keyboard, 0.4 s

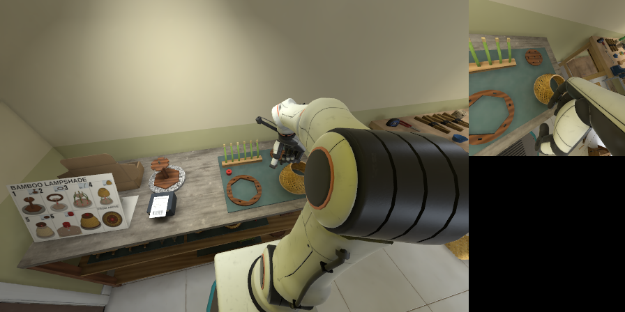R 209 563 491, -18 93 -32, 69 35 63, 24, tips 23 34 155, 24 98 157, 9 62 106, -14 57 94, -30 55 85. Base. Camera 826, 0 71 71, 100 0 0

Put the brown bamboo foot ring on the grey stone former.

> a13 f25 w13 k5 q23 j10
